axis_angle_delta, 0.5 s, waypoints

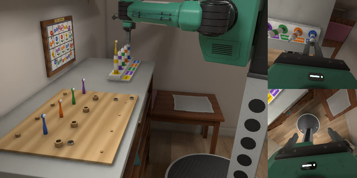R 302 -159 336, 0 0 -100, 0 -100 0, 110. L 677 -111 146, -1 0 -100, 37 -93 -1, 18. Base. Camera -154 1152 426, 49 -79 -38, -85 -53 2

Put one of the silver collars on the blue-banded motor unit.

right position: 0.0 0.0 0.0
left position: 0.0 -0.1 -0.6; gripper: 0.0
base: 0.0 0.0 0.0
